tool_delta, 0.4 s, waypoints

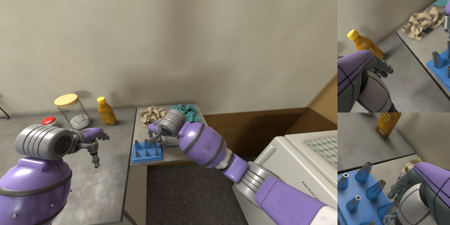R -60 477 359, 0 100 0, -58 0 82, 30, tips 15 25 124, 24 70 126, 6 70 126, -10 40 66. L -257 416 271, 1 100 1, 10 0 -100, 96, tips 15 12 123, 21 -106 124, 4 -106 125, -13 -107 122. Base. Head -6 40. Camera 1431, 0 64 76, 100 0 0

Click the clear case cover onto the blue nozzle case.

R489500450500500488501t500500500i500500500m500500500r500500500 B500500500 E499501
